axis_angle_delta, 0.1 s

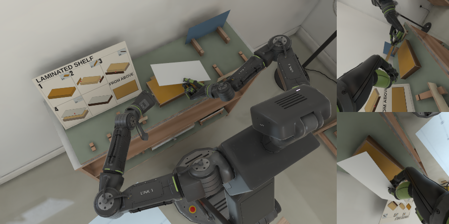R 462 2 161, 95 29 -8, -17 29 -94, 0, tips 15 41 124, 23 52 126, 6 52 125, -10 43 56, -22 41 51. L 458 214 167, 51 -18 -84, -9 96 -26, 0, tips 15 -41 123, 24 -50 126, 6 -49 125, -10 -41 61, -22 -40 55. Base. Camera 24 417 1222, 30 -23 -93, -50 -86 5

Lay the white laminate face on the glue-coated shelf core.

right position: 0.3 0.5 -1.8; rotation: -0.64 0.01 0.77 11.7; thumb: 0.0 1.7 -0.6; index: -0.3 -1.1 -0.4; middle: 0.0 -0.7 -0.3; ring: 0.0 0.0 0.0; little: 0.0 0.0 0.0
left position: 3.1 -2.9 0.3; rotation: 0.91 -0.22 0.34 4.4; gripper: 0.0; thumb: 0.0 -0.2 -0.1; index: 0.0 0.2 -0.1; middle: 0.0 0.1 -0.1; little: 0.0 0.0 0.0
base: 0.0 0.0 0.0
